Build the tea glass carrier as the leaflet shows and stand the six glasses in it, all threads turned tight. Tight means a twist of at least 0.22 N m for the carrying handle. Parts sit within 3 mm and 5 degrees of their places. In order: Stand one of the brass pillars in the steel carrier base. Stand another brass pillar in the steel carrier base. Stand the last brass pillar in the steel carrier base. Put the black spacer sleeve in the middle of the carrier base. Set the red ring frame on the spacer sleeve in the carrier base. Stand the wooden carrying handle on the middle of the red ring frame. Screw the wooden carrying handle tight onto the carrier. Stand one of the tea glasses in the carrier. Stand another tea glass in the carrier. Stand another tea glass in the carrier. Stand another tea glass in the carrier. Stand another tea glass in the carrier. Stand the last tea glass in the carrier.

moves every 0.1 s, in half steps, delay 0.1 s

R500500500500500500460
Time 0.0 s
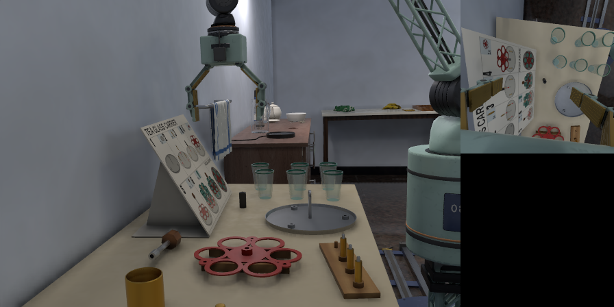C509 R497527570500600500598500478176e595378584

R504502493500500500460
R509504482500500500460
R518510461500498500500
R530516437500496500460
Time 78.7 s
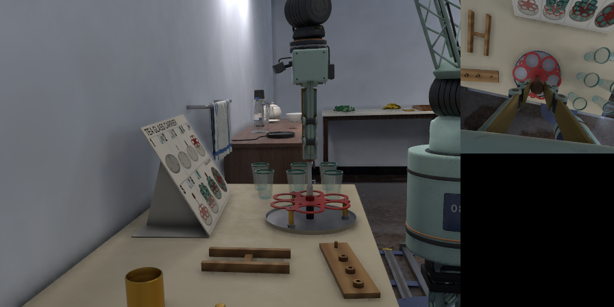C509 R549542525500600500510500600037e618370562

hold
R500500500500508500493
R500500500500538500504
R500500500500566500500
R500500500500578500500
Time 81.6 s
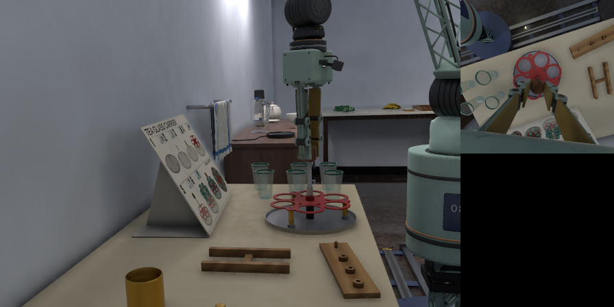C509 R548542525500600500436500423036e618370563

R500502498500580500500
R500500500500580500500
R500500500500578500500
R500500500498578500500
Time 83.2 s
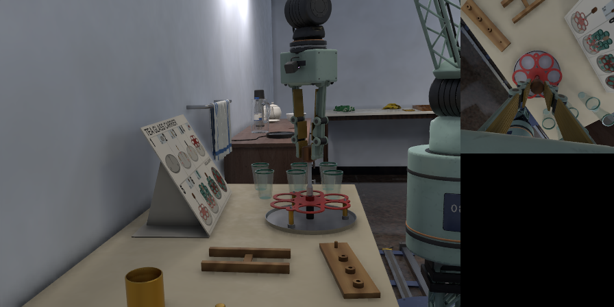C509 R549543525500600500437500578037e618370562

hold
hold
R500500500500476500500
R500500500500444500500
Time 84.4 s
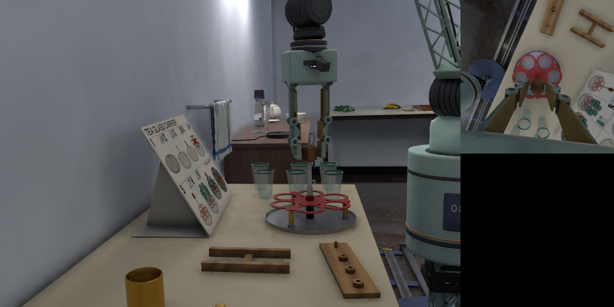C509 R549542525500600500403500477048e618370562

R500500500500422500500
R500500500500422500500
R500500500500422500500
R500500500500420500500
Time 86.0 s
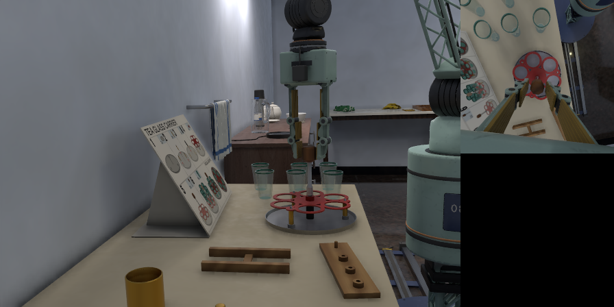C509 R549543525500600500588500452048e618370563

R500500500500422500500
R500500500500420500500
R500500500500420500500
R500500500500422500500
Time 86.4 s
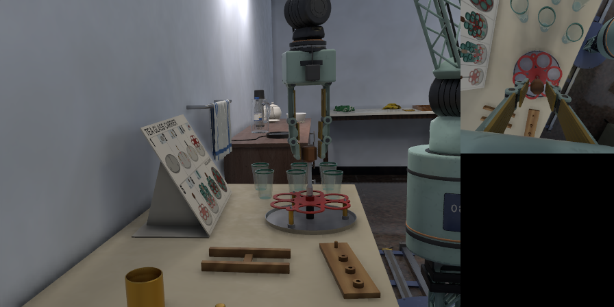C509 R549543525500600500599500511048e617370563

R500500500500422500500
R500500500500420500500
R500500500500422500500
R500500500500422500500
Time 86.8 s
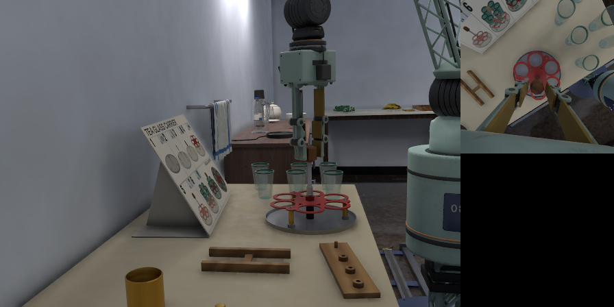C509 R549543525500600500571500571048e617370562

R500500500500420500500
R500500500500422500500
R500500500500434500500
R500500500500464500500
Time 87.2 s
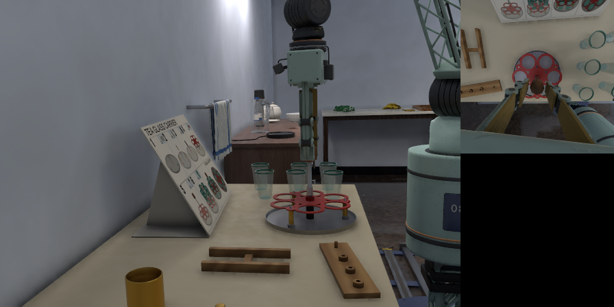C509 R549543525500600500526500597048e617370562

hold
hold
R500500500500502500483
hold
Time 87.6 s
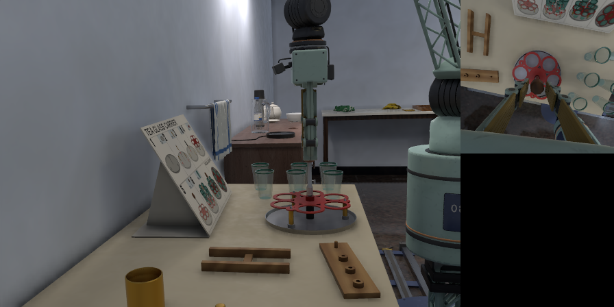C509 R549543525500600500510500600048e617370562

hold
hold
R500500500500502500500
R500500500500526500500
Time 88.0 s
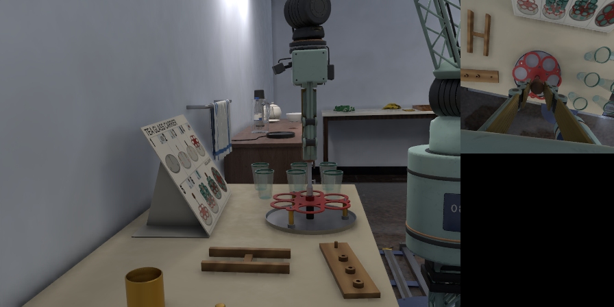C509 R549543525500600500510500599036e617370562

R500500500500558500493
R500500500500576500504
R500500500500580500500
R500500500500580500500
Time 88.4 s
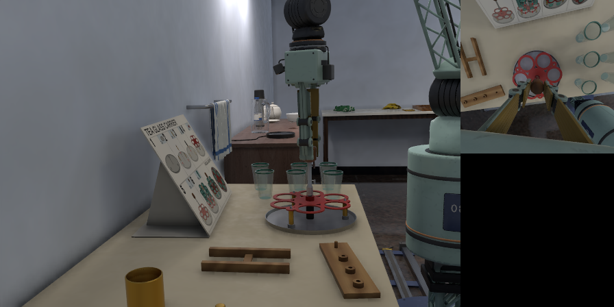C509 R549543525500600500552500586036e617370562

R500500500500580500500
R500500500500578500500
R500500500500578500500
R500500500500580500500
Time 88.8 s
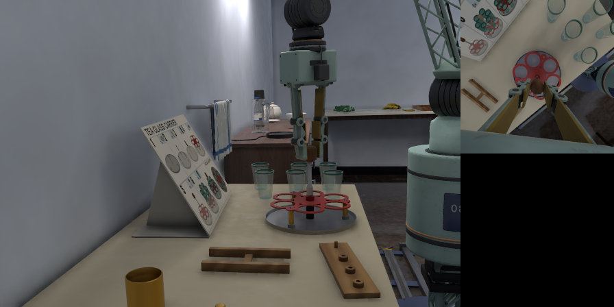C509 R549543525500600500591500541036e617370562

R500500500500580500500
R500500500500578500500
R500500500500578500500
R500500500500580500500
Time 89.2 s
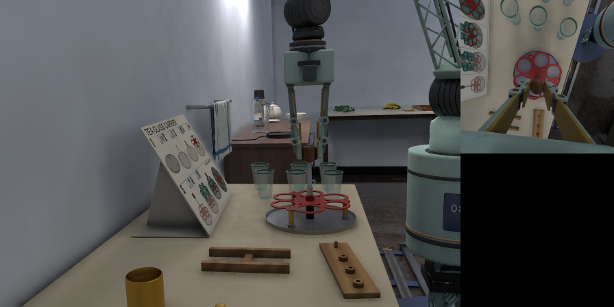C509 R549543525500600500598500482036e617370562

R500500500500580500500
R500500500500578500500
R500500500500578500500
R500500500500580500500
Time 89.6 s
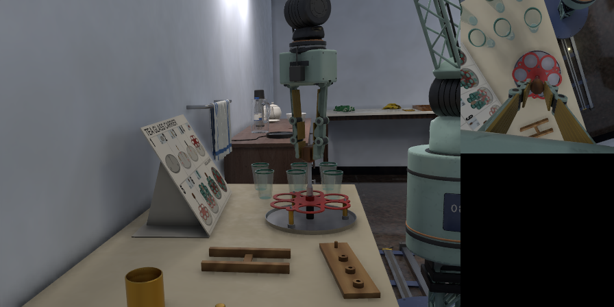C509 R548543525500600500571500429036e617370562

R500500500500580500500
R502500500500580500500
R502500500500578500500
R500500500500578500500
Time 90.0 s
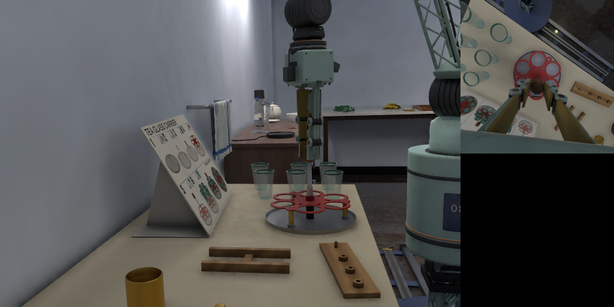C509 R548543525500600500517500402036e618370563

R500500500500580498500
R500500500500580498500
R500500500500578500500
R502500500500578500500
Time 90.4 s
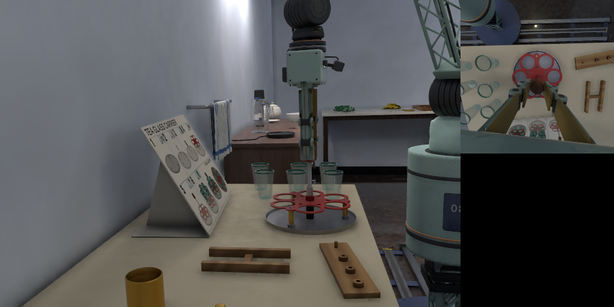C509 R548543525500600500459500409036e617370562

R500500500500580500500
R500500500500580500500
R500500500500578500500
R500500500500578500500
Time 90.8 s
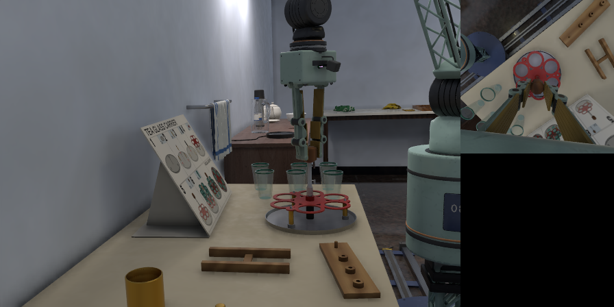C509 R549543525500600500414500448036e617370562

R500500500500580500500
R500500500500580500500
R500500500500580500500
R500500500500578500500
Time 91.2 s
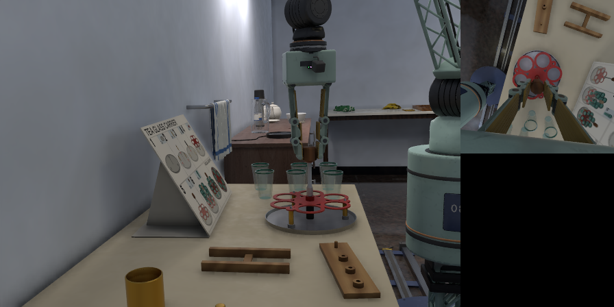C509 R549543525500600500400500507036e617370562

R500500500500578500500
R500500500500580500500
R500500500500580500500
R500500500500564500500
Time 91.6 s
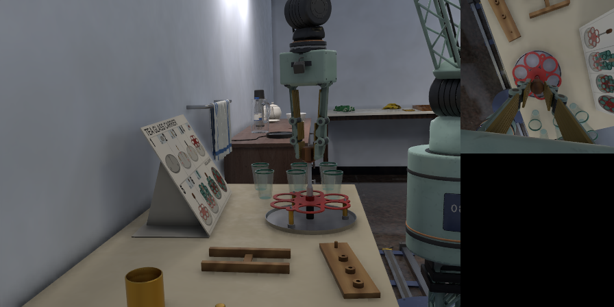C509 R549543525500600500422500562036e617370562

R500500500500532500500
hold
hold
R500500500500500500512
hold
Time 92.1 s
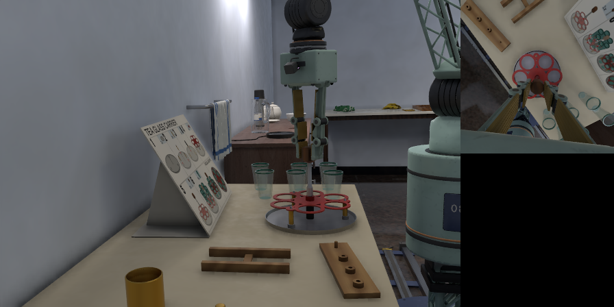C509 R549543525500600500437500578036e617370562

hold
hold
R500500500500496500500
R500500500500468500500
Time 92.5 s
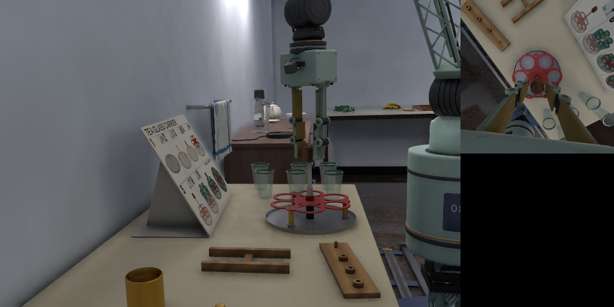C509 R549543525500600500437500578048e617370562

R500500500500438500500
R500500500500424500500
R500500500500420500500
R500500500500420500500
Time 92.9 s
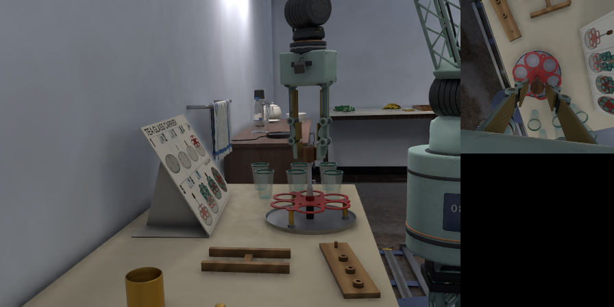C509 R549543525500600500412500548048e617370562

R500500500500422500500
R500500500500422500500
R500500500500420500500
R500500500500422500500
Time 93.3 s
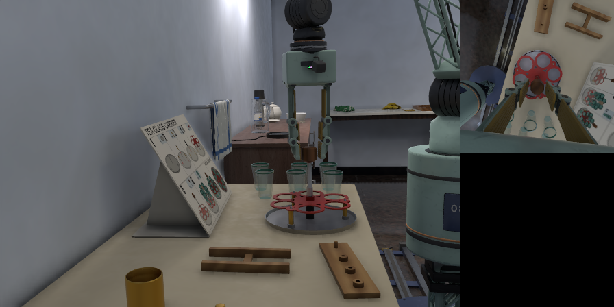C509 R549543525500600500401500490048e617370562

R500500500500422500500
R500500500500420500500
R500500500500420500500
R500500500500422500500
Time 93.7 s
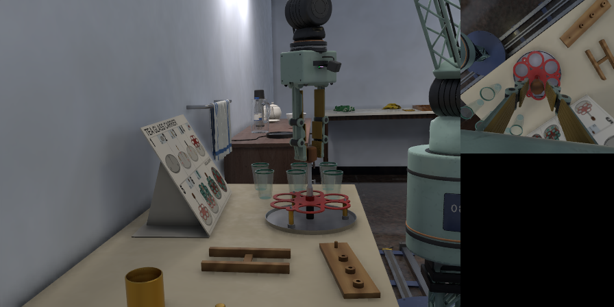C509 R549543525500600500424500435048e617370562

R500500500500422498500
R500500500500422498500
R500500500500422500500
R500500500500420502500
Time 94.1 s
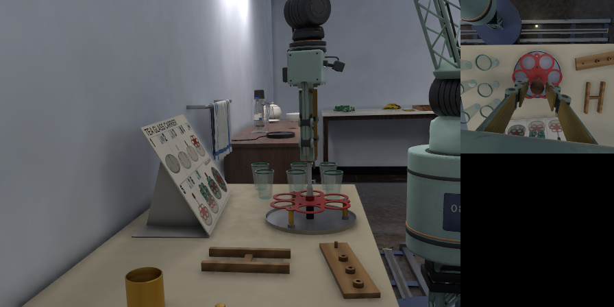C509 R549543525500600500474500403048e617370562

R500500500500420500500
R500500500500422500500
R500500500500422500500
R500500500500420500500
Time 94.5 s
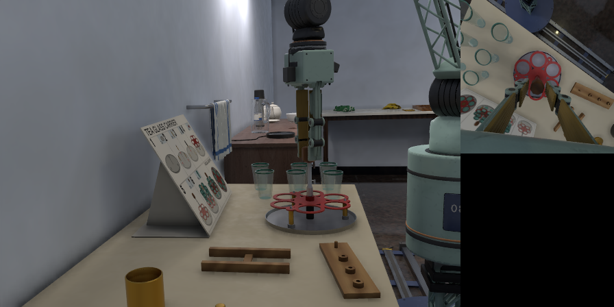C509 R549543525500600500533500406048e617370562

R500500500500420500500
R500500500500422500500
R500500500500422500500
R500500500500422500500
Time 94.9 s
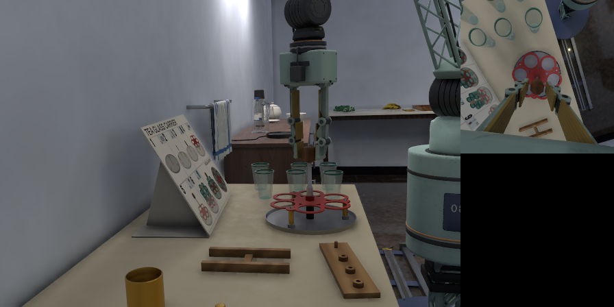C509 R549543525500600500581500442048e617370562

R500500500500420500500
R500500500500420500500
R500500500500422500500
R500500500500422500500
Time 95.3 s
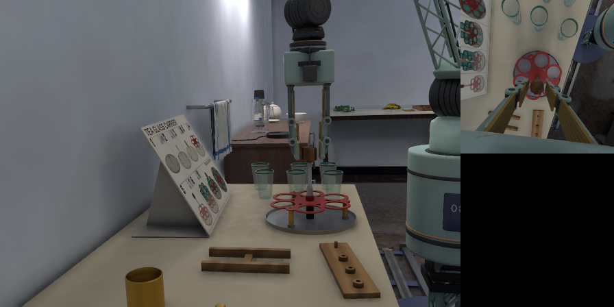C509 R549543525500600500600500498048e617370562

R500500500500422500500
R500500500500422500500
R500500500500422500500
R500500500500420500500
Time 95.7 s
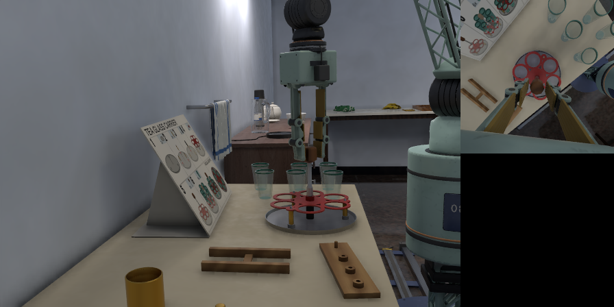C509 R549543525500600500584500555048e617370562

R500500500500420500500
R500500500500422500500
R498500500500422500500
R500500500500440500500
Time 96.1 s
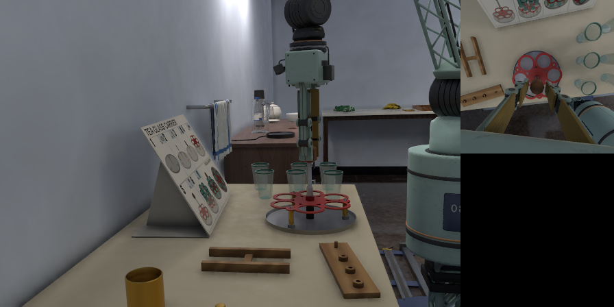C509 R549543525500600500537500593048e617370562

R500500500500470500500
hold
hold
hold
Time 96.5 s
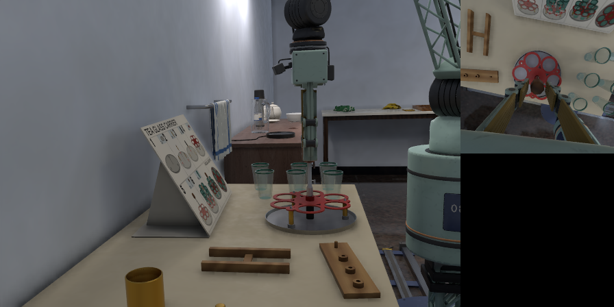C509 R549543525500600500510500600048e617370562

R500500500500502500483
hold
hold
hold
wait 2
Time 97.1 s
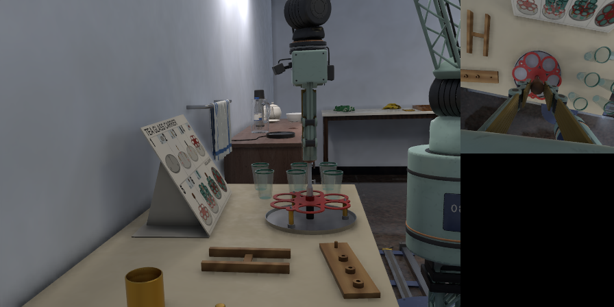C509 R549543525500600500511500599036e617370562

R500500500500518500500
R500500500500550500493
R500500500500572500504
R500500500500578500500
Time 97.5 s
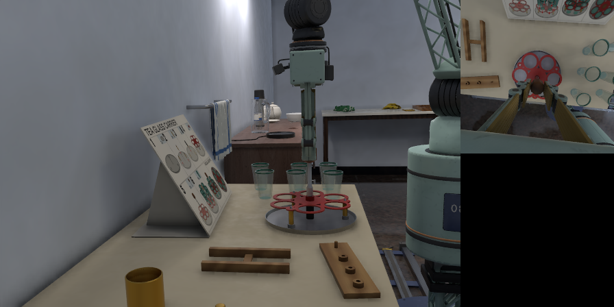C509 R549543525500600500528500596036e617370562

R500500500500578500500
R500500500500578500500
R500500500500580500500
R500500500500580500500
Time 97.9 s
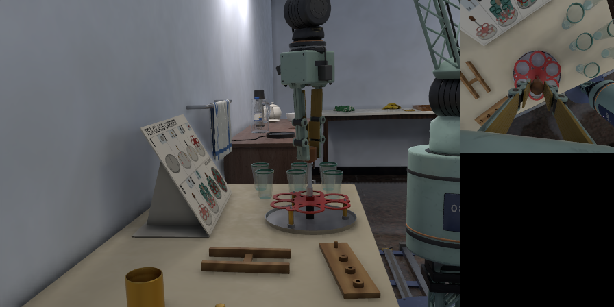C509 R549543525500600500582500558036e617370562

R500500500500578500500
R500500500500578500500
R500500500500580500500
R500500500500580500500
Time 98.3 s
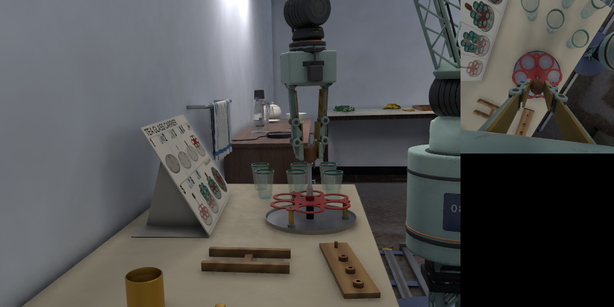C509 R549543525500600500600500509036e617370562

R500500500500578500500
R500500500500580500500
R500500500500580500500
R500500500500578500500
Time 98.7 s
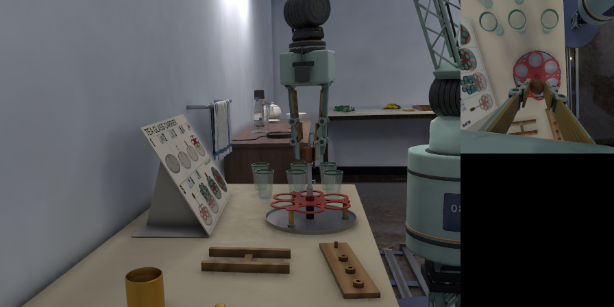C509 R549543525500600500587500450036e617370562

R500500500500578500500
R500500500500580500500
R500500500500580500500
R500500500502580500500
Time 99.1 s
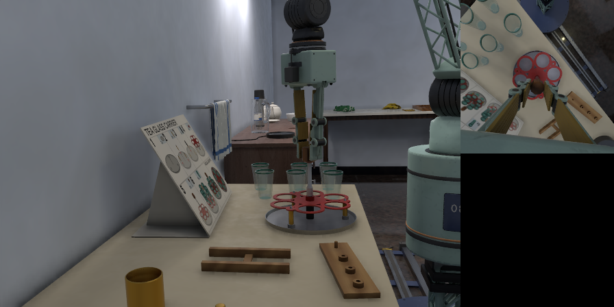C509 R549543525500600500543500410036e617370562

R500500500502578500500
R500500500500578500500
R500500500500580500500
R500500500500578500500
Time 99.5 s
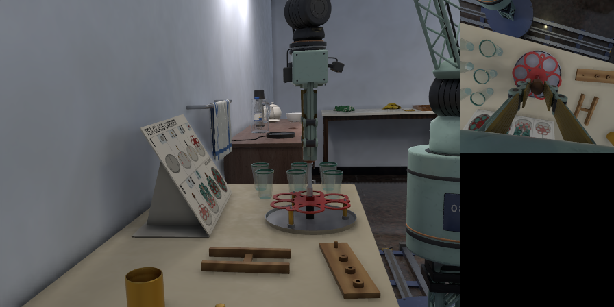C509 R549543525500600500484500401036e617370562

R500500500500578500500
R500500500500580500500
R500500500500580500500
R500500500500578500500
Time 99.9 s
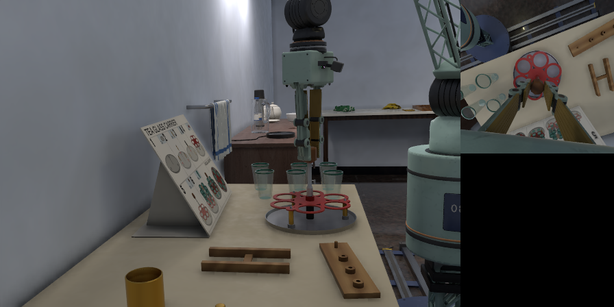C509 R549543525500600500431500428036e617370562

R500500500500578500500
R500500500500580500500
R500500500500580500500
R500500500500580500500
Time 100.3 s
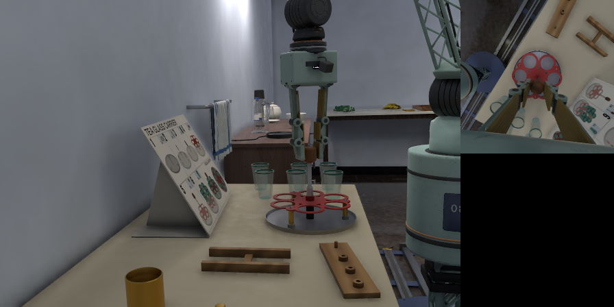C509 R549543525500600500401500487036e617370562

R500500500500578500500
R500500500500578500500
R500500500500578500500
R500500500500580500500
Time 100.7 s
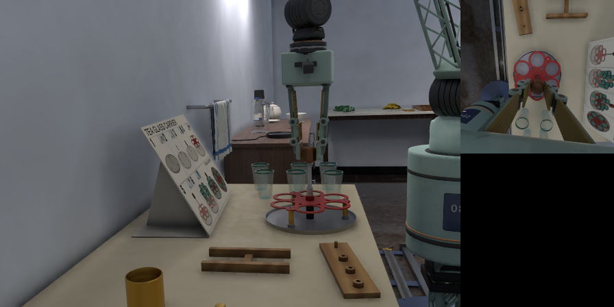C509 R549543525500600500408500539036e617370562

R500500500500572500500
R500500500500542500500
R500500500500514500500
hold
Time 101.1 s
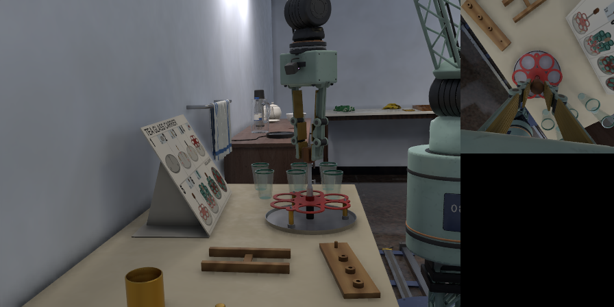C509 R549543525500600500437500578036e617370562

hold
R500500500500500500512
hold
hold
hold
